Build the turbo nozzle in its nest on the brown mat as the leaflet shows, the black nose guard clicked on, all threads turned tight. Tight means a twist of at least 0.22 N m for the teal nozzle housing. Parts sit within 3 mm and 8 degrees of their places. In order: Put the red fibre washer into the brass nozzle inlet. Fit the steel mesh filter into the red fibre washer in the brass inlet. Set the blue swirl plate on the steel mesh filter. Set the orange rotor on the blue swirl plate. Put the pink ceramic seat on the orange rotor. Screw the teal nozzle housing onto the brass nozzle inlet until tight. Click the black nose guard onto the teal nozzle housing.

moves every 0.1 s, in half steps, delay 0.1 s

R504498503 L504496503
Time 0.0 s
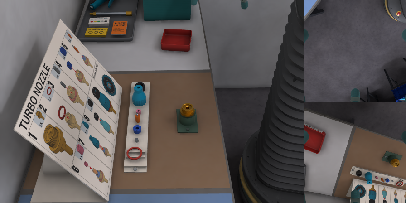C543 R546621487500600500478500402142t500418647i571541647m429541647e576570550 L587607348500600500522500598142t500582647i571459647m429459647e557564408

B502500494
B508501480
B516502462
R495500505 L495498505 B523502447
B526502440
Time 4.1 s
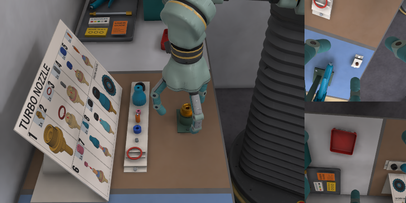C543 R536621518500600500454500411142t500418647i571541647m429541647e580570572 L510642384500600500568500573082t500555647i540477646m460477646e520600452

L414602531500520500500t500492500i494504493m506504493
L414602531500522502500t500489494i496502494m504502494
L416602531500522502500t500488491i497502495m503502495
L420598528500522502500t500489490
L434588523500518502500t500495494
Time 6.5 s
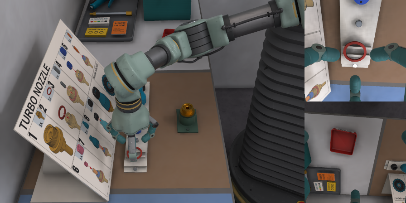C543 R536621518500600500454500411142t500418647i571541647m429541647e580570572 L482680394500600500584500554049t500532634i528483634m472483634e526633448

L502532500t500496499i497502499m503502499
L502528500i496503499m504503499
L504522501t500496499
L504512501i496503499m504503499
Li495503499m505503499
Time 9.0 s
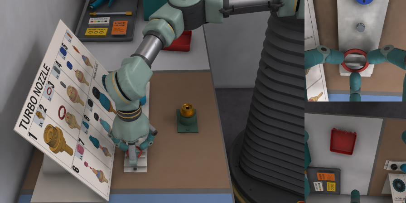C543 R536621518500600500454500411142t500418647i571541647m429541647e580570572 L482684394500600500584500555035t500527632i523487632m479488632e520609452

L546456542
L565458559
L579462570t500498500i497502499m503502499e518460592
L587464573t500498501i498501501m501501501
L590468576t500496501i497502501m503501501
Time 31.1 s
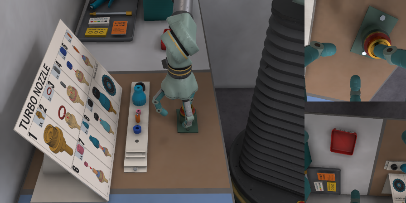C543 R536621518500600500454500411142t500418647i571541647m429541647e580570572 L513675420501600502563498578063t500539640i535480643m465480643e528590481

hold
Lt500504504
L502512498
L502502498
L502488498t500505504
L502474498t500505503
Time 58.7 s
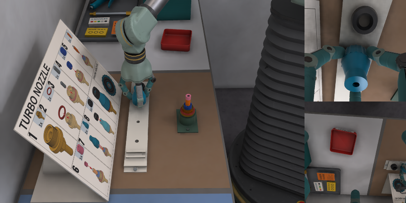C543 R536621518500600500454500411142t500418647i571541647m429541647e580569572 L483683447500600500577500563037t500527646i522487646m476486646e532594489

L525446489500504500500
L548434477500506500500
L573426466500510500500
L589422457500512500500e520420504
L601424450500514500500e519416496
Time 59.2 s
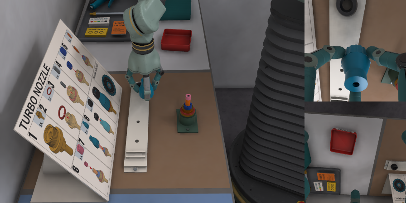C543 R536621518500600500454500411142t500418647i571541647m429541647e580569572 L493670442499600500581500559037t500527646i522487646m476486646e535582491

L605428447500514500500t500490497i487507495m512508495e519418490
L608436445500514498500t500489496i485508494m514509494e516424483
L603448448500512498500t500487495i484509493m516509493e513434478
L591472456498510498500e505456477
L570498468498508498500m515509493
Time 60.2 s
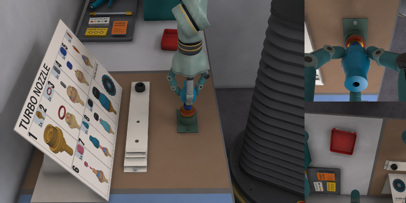C543 R536621518500600500454500411142t500418647i571541647m429541647e580570572 L519665427500600500587500549037t500527646i522487646m476487646e536568485

L504530501
hold
hold
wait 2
L502500500
L502504500
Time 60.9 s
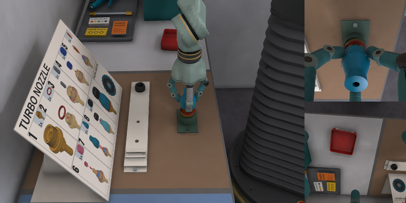C543 R536621518500600500454500411142t500418647i571541647m429541647e580570572 L519670427500600500587500549037t500527646i522487646m476487646e534574485

L502510500e496508497
L504512501
L504512503
L504510503
hold
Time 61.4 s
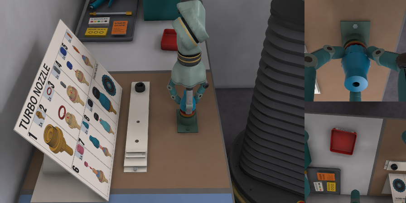C543 R536621518500600500454500411142t500418647i571541647m429541647e580570572 L519673427500600500587500549037t500527646i522487646m476486646e533576485

L502500500
Li488507495m511508496
Lt500489496i486508494m513509495
Lt500491497i489506495m511507496
hold
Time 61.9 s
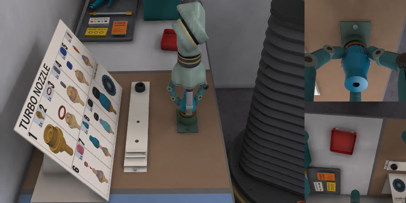C543 R536621518500600500454500411142t500418647i571541647m429541647e580570572 L519674427500600500587500549037t500527646i522487646m476487646e533576485

L504498501500524502500
L504498501502568502500
L504498501502606500500e496476479
L502498500500628500500e498466473
L502498502500634500500
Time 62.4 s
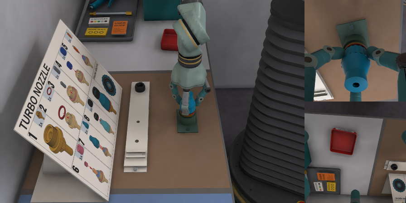C543 R536621518500600500454500411142t500418647i571541647m429541647e580569572 L519674427500600500599500511037t500527646i522486646m476487646e533572482

L502498502500638500500t500490496i488509495m514507495e500466471
L502498502500638500500i489508495m513506495
L502498500500638500500e499466465
L502498502500636500500t500489496i487509495m514507494
L502498502502636500500t500487496i486509494m516508494
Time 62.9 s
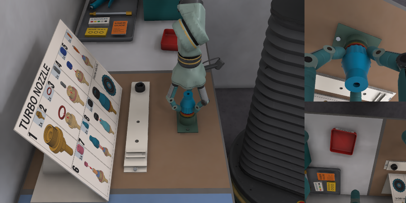C543 R536621518500600500454500411142t500418647i571541647m429541647e580570572 L519674427500600500570500429037t500528646i522487646m476487646e533566476

L502498502502636500500t500486495i485510493m516508493e499484484
L502498502502638500500e498500498
L502498502500638502500i484509493e499506504
L502498502500638502500e498508508
L502498502500636502500e499506504
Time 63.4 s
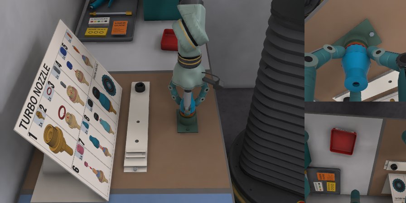C543 R536621518500600500454500411142t500418647i571541647m429541647e580570572 L520674427500600500468500405037t500528646i523488646m477487646e533562472

L502498502500636500500e499506504
L500498502500638500500e500500500
L500498502502638500500e498502498
L502498502502638500500e498506502
L501498504502636500500e498504502
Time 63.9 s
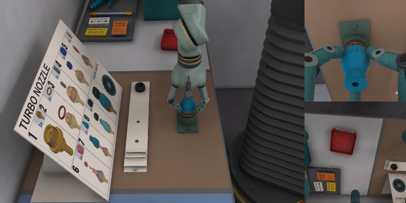C543 R536621518500600500454500411142t500418647i571541647m429541647e580570572 L519674427500600500403500477037t500527646i523487647m477486646e533562472

L501498504500636500500e499506506
L501498504500636500500
L501498504502638500500m514510493
L503498505502638500500
L504498503502614500500
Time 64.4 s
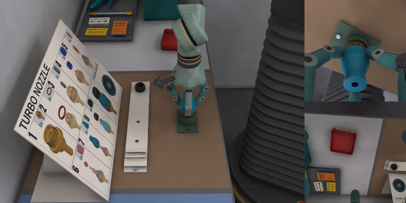C543 R536621518500600500454500411142t500418647i571541647m429541647e580570572 L519674427501600499428501570037t500526646i523487647m477486646e533559468

L504498503500570500500
hold
L503498505500508500500
hold
L504498503
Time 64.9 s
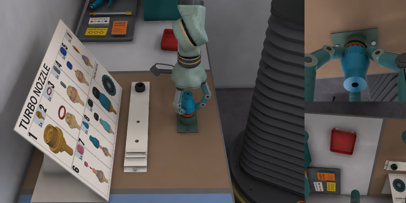C543 R536621518500600500454500411142t500418647i571541647m429541647e580570572 L519674427500600499462501593037t500526646i522486647m477486646e533557465

Lt500491496i487508494m512508495
Lt500497499i496503499m504503499
Lt500501500i501500500m499500500
Lt500502500i502499500m498499500
Lt500503500i503499500m498499500
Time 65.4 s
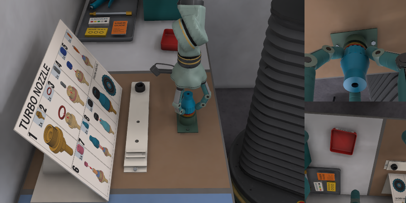C543 R536621518500600500454500411142t500418647i571541647m429541647e580570572 L519674427500600499462501593040t500527646i524485647m475485646e533556465

Lt500504500i503499500m497499500
Li502499500
Li502499500m499500500
L504498501500492500500t500501500
L504498501500454500500t500501500m499500500
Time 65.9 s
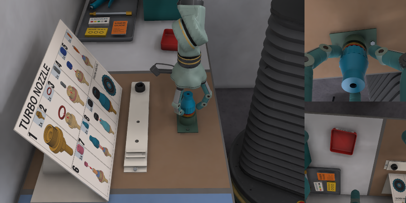C543 R536621518500600500454500411142t500418647i571541647m429541647e580570572 L519674428500600500462500592047t500532646i527483647m472484646e533557465

L502498500500410500500
L502496498500378500500m499499500
L502496500500366500500
L504496501500362502500
L504498501498362500500t500501500e499542543
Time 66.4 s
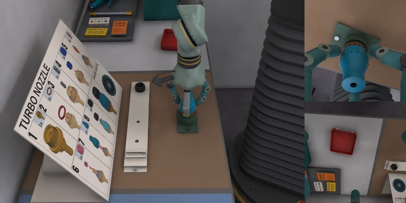C543 R536621518500600500454500411142t500418647i571541647m429541647e580570572 L519674427501600500411500545049t500532646i528483647m471483646e533564474

L504498499498360500500
L502498500500360500500
L502498500500360502500
L502496500500362502500e500540529
L504496501500362500500
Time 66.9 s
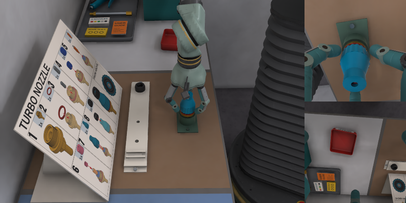C543 R536621518500600500454500411142t500418647i571541647m429541647e580570572 L519674427500600500415500447050t500533646i528483647m471483646e533572481

L504496501500360500500
L504498501500360500500e501540525
L502498498500360500500
L502498498500360500500
L502498500500360500500e502538519
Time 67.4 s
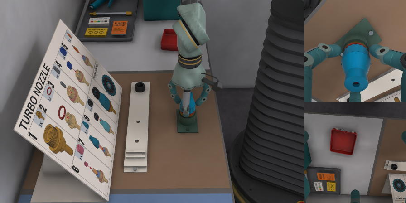C543 R536621518500600500454500411142t500418647i571541647m429541647e580569572 L519674427500600500502500400050t500533646i528483647m471483646e533580486

L504496501500362500500
L504496501500362500500
L504496499500362500500e503536517
L502498500500360500500e501518506
L502498500500360500500
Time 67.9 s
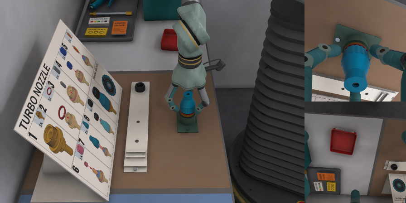C543 R536621518500600500454500411142t500418647i571541647m429541647e580569572 L520674427500600500586500449050t500533646i528483647m471483646e534587490

L502498500500360500500e500502500
L504496501500360500500e503506507
L504496501500360500500e500490498
L504496501500360500500e500504500
L502496498500360500500e498500498
